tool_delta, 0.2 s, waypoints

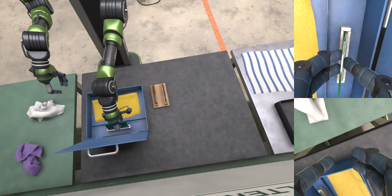R -474 669 319, 2 99 -14, 20 13 97, 26, tips 0 -22 146, 12 21 146, -12 21 147. L -193 758 151, 3 99 -16, 14 -16 -98, 0, tips 0 7 145, 12 -8 146, -12 -8 146. Base. Camera 835, -7 93 35, 100 7 0

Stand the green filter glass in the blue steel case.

R500500500500500500501t500500500i500500500m500500500 L501499507t500489495i500510496m500509496
